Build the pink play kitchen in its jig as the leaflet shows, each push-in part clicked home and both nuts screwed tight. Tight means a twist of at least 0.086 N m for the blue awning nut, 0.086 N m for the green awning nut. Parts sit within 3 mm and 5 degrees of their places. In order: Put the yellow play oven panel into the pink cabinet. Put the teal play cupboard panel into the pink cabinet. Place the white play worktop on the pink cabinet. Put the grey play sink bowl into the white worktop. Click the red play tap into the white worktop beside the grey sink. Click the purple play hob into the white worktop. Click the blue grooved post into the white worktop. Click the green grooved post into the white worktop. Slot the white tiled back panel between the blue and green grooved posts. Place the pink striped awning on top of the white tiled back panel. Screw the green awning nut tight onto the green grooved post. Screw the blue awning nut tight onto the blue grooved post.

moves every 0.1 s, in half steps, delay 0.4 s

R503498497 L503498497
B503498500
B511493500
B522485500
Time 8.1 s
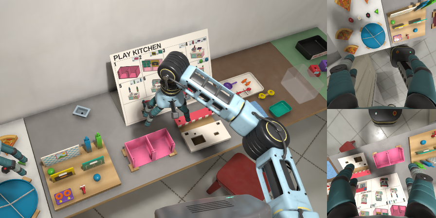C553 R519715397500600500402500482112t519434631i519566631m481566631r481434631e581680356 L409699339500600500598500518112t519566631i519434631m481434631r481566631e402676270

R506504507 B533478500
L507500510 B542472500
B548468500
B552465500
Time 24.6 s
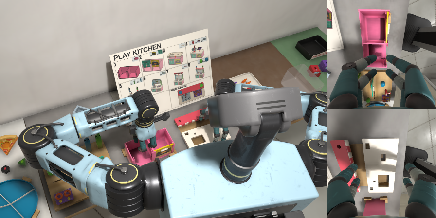C553 R567765421500600500540500408102t519441631i519559631m481559631r481441631e640700399 L499749392500600502544501410020t519518631i519482631m481482631r481518631e435694353

L386528464
L404520469
L433512478
L458504485
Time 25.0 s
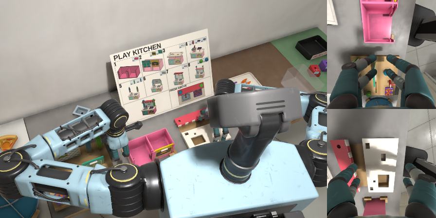C553 R567765421500600500540500408102t519441631i519559631m481559631r481441631e640700399 L477754385501600501544500410020t519518631i519482631m481482631r481518631e426689331

L479500492
hold
hold
L501500498
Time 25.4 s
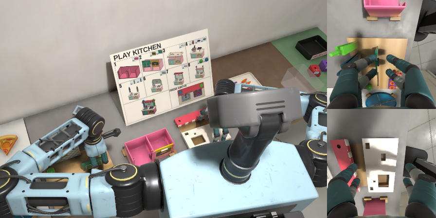C553 R567765421500600500540500408102t519441631i519559631m481559631r481441631e640700399 L461757380501600501544500410020t519518631i519482631m481482631r481518631e424683316

hold
hold
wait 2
L504498499
hold
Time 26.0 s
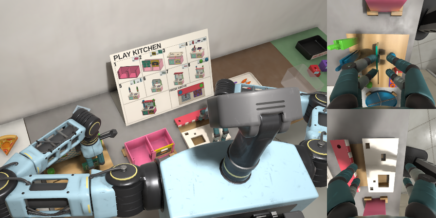C553 R567765421500600500540500408102t519441631i519559631m481559631r481441631e640700399 L459758380500600500544500410020t519518631i519482631m481482631r481518631e424682314

L504498499
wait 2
L499504504
L496512509
L494516516
L494522516
L495538512
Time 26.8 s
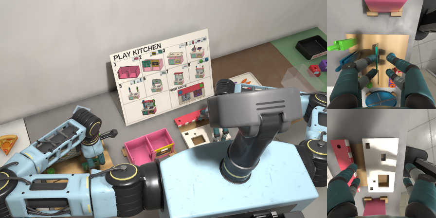C553 R567765421500600500540500408102t519441631i519559631m481559631r481441631e640700399 L460758380500600500544500410020t519518631i519482631m481482631r481518631e424682314

L497556505
L500558500500500500500
L501544498
L501526498
